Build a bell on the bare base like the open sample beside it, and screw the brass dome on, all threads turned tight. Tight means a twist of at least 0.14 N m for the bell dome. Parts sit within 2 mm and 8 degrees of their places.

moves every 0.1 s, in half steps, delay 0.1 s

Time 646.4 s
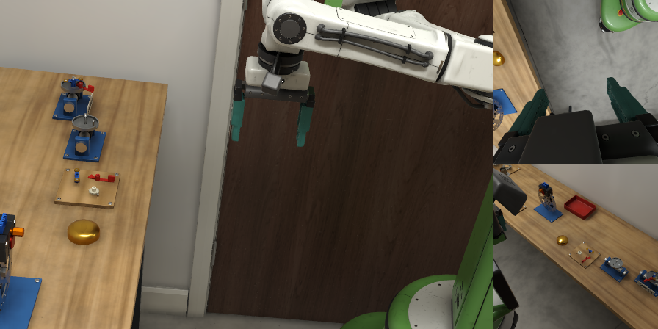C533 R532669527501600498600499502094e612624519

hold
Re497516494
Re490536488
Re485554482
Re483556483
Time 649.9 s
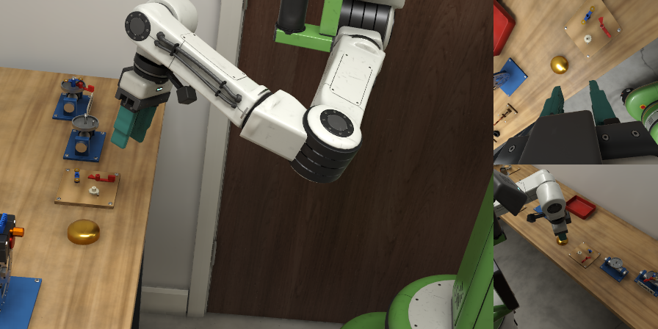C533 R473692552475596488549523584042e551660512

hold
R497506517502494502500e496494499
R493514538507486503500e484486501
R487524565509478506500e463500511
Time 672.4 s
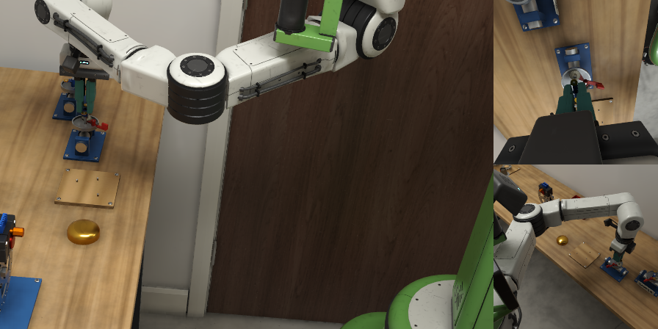C533 R446711606500600499600500502009e501659545

R502500500
R502502500
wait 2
R500502500
R500506500
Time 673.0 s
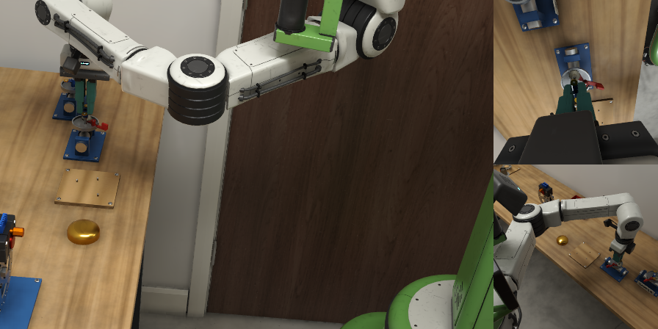C533 R446711606499600500600501502009e501659545

R500508500
R500508500
R500508500
R500510500
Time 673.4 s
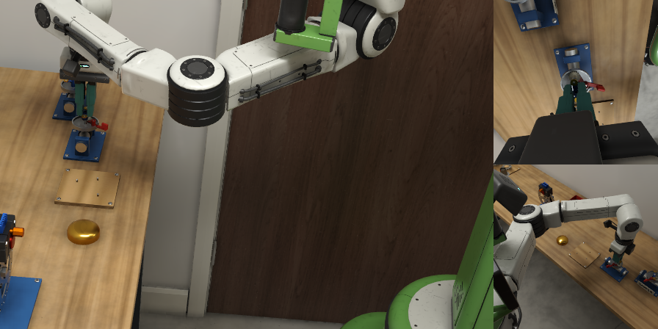C533 R446713606500600500600500502009e501660545

R500510500
R500508500
R500506500
hold
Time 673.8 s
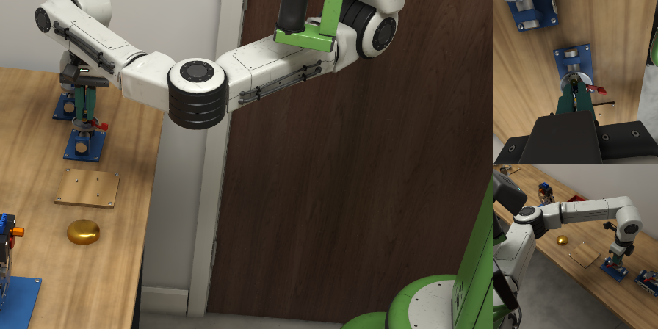C533 R446715606500600500600500502009e502661545

hold
hold
hold
R500500500500500500511
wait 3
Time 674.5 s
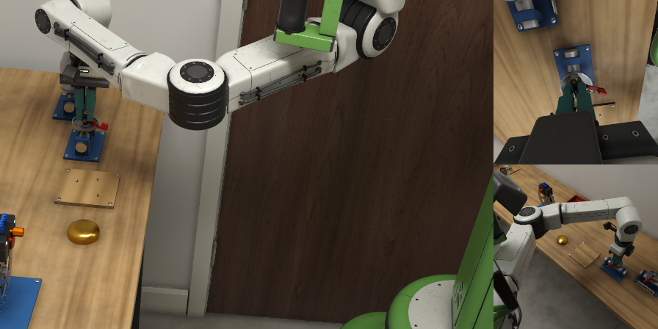C533 R446715606500600500600500502017e502661545

hold
hold
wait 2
R502482500
R501466496500496500540
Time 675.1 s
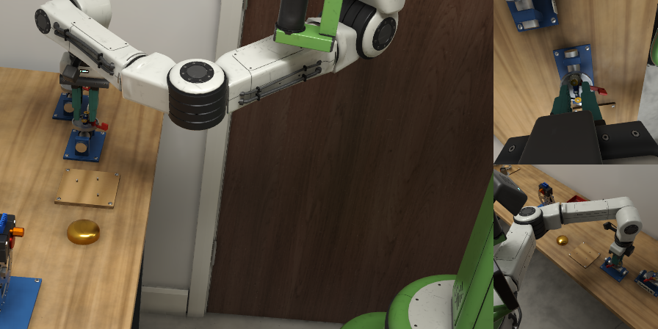C533 R446714606500600500600500502020e502661545

R506462475498482502540
R511466447497466507540e528476462
R518476420496450513540
R521488401495438517540
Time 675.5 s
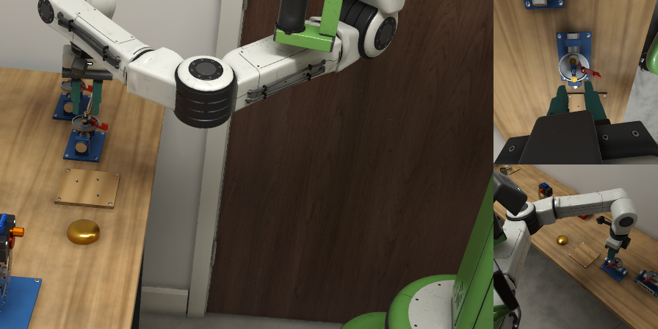C533 R448707595495600497596506526037e508657537

R523494392497430519540
R523492390499430518537
R523492390502430520500e581502445
R522494394502430522500
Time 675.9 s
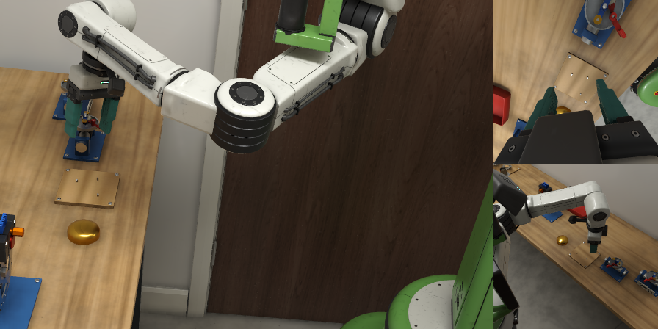C533 R453706572483598491569518570073e525658524

R519498405504432524500
R517506416506434523500
R517520416507444519500
R519536415508454513500
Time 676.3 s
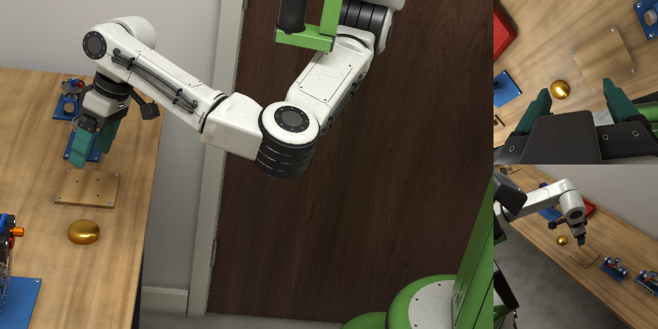C533 R457707552473595485525522594083e541664517

R518552421510460508500e559540491
R517558434509466506500
R512548453507474505500
R507532472503484504500
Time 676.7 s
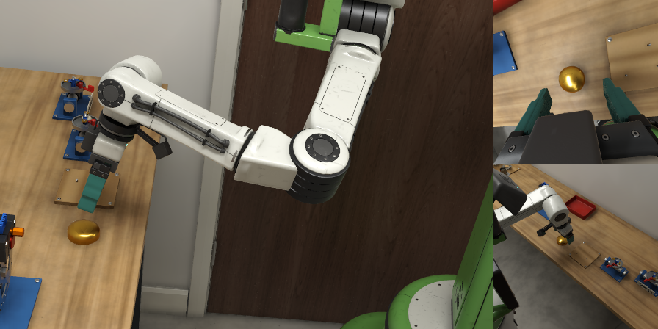C533 R460718538472595484499516599083e552673515

R504514489500492502500
R501504496
hold
hold
R498502500505500495493
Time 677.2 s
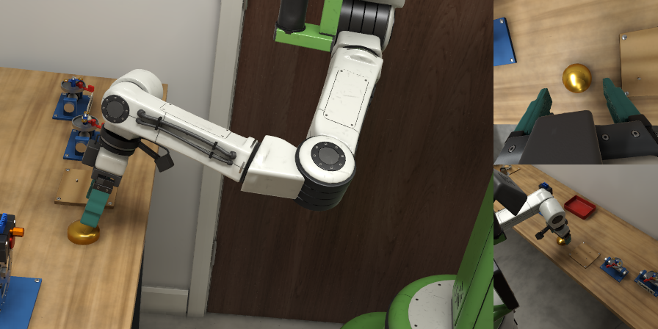C533 R460721536472595483495516599083e553675516

R496508499508500486500
R493514495512500477500
R491516496515500473500
R491516496517500472500
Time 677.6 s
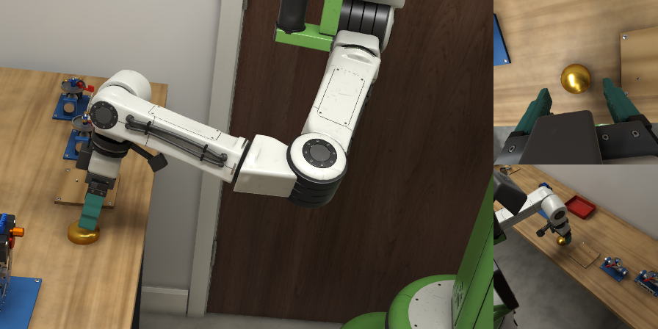C533 R459723535484598490496509600080e546674517

R493516497516500475500
R495520497509500484500
R496524499504500491500
R498526498
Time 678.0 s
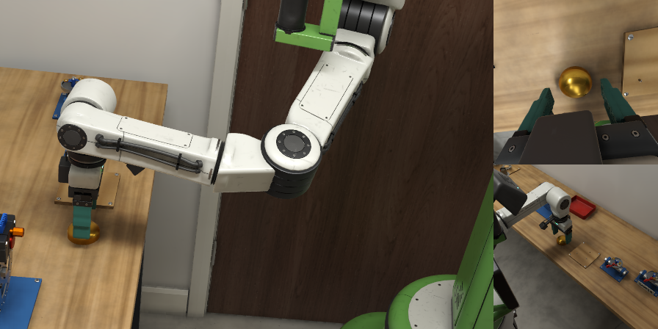C533 R458727535499600500497500600076e539674520

R498524500
R500514500
hold
hold
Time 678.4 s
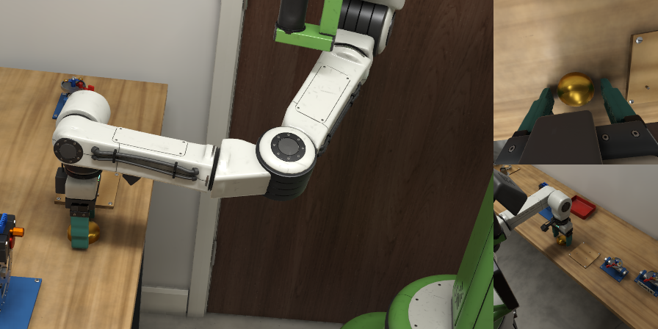C533 R457731535500600500497500600076e539675521

R500500500500500500473
Re502494498
hold
hold
hold
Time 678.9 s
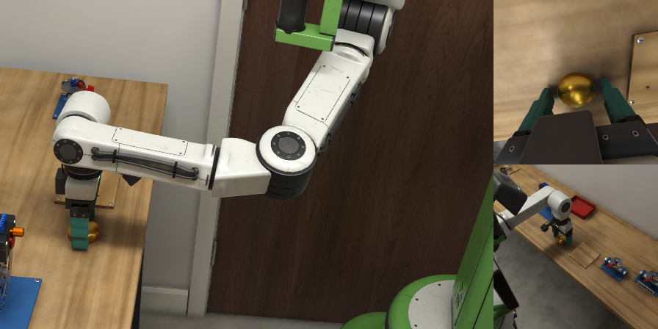C533 R457731535500600500497500600069e539675521

hold
hold
hold
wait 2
R500480502
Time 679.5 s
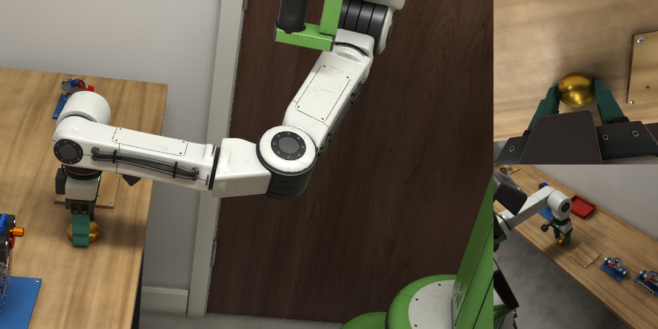C533 R457731535500600500497500600057e539675521

R499460506500498502500
R494446521497484509500
R489442543497466515500
R483444566498448521500e498494498
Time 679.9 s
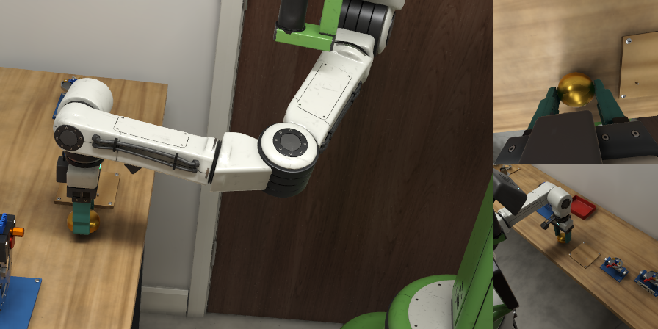C533 R456723538496600499489501599057e539672520

R480448583499434527500e489506506
R478452591502430532500e482516513
R478456593508430531500e475520519
R480464593514428520500e454518529
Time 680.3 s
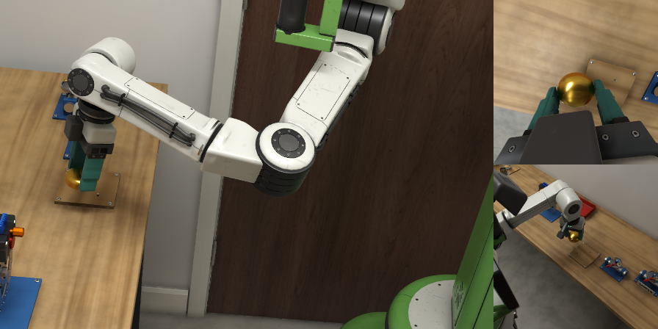C533 R453713553480598493450496587057e537674521

R483472599521428506500e437500534
R488482600524426496500e428464529
R489488597525426489500e428450529
R488496594524428488500e432466539
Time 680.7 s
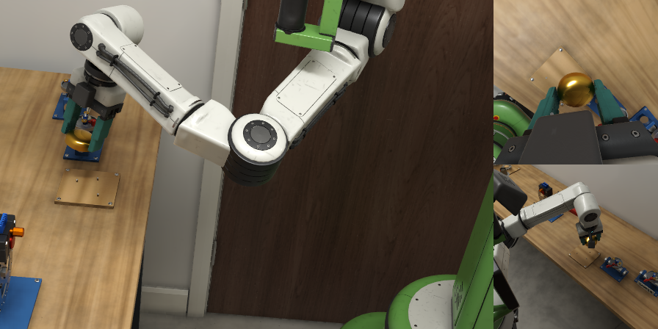C533 R449706577478597494410482541057e520669529

R490502589520432486500e437478544
R492510593513444481500e433482555
R490514593509456480500e432492565
R493514574505470483500e449502556
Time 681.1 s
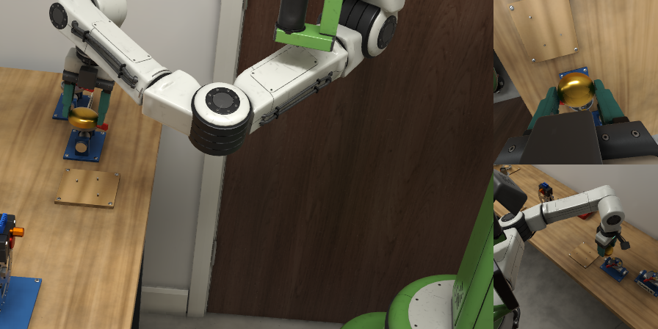C533 R447707597492600499400492495057e506666541

R496510547504480487500e468496536
R498504523e484490515
hold
hold
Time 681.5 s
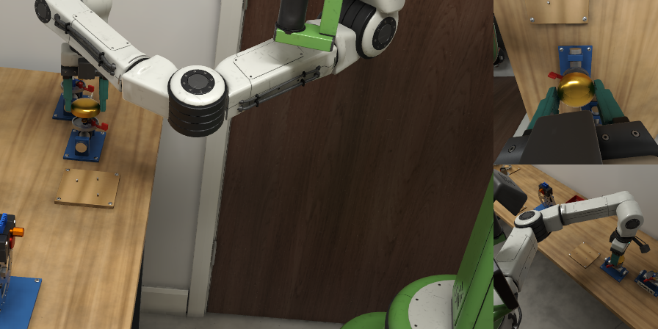C533 R446709606500600500402500482057e502665546

R500498500500500500500
R500500500
R500504500
R502506500
R502508500
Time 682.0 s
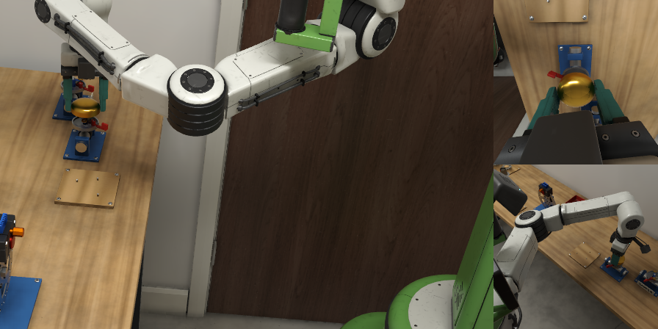C533 R446710606500600500402500482057e502665546

R500508500
R500508500
R500508500
R500508500
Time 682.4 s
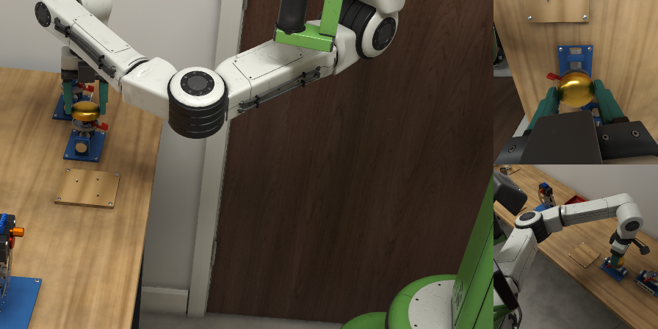C533 R446712606500600500402500482057e502666546

R500508500
R502508500
R502508500
hold
